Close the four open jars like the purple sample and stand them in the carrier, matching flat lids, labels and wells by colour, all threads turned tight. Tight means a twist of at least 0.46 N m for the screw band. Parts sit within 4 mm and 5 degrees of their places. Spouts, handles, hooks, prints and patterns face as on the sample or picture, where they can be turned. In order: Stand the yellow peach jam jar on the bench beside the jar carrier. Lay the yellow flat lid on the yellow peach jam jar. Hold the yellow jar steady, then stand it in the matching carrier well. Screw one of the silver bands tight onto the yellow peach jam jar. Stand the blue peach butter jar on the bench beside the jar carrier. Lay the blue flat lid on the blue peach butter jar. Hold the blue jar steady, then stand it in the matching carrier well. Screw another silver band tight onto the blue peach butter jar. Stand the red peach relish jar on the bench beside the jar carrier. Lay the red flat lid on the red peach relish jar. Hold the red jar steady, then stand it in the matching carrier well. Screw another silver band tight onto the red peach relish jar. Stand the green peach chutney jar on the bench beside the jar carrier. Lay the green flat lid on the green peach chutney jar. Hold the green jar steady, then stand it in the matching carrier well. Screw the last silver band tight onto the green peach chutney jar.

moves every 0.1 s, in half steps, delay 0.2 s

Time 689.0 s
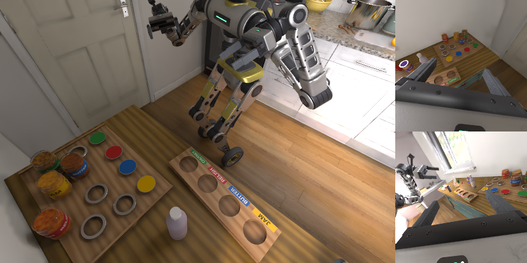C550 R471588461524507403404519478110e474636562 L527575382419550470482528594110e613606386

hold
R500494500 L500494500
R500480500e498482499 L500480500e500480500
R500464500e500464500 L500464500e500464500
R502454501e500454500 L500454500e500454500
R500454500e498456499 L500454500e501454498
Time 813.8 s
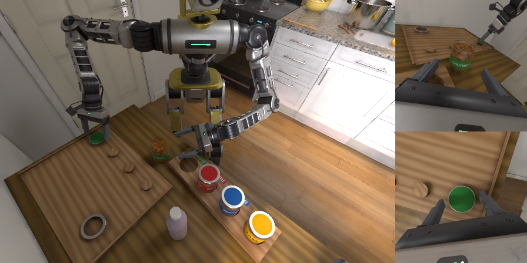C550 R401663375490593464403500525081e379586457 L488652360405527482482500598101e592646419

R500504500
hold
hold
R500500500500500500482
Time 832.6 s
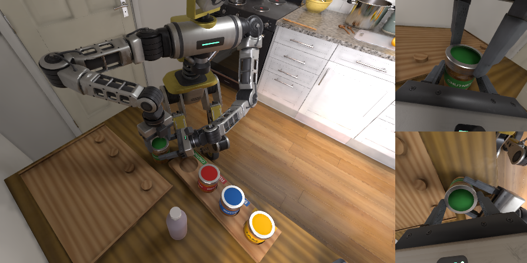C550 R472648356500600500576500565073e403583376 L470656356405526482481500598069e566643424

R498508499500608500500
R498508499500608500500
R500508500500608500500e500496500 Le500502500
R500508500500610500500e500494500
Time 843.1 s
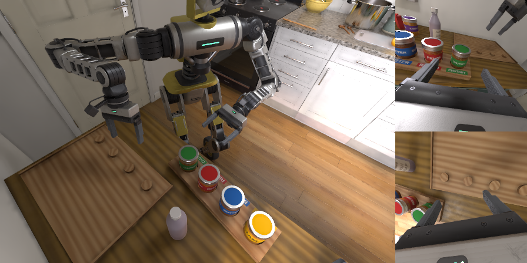C550 R448631349505596471407515533098e388588408 L522640365427526437435500576101e603645456

hold
hold
hold
hold
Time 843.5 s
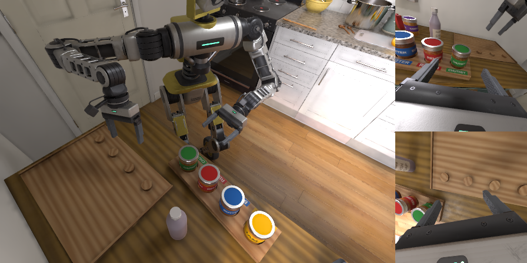C550 R448631349505596471407515533098e388588408 L522640365427526437435500576101e603645456

hold
hold
hold
hold
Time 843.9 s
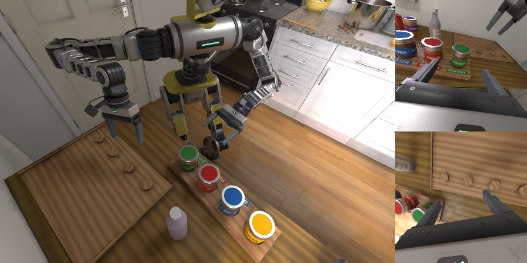C550 R448631349505596471407515533098e388588408 L522640365427526437435500576101e603645456

done
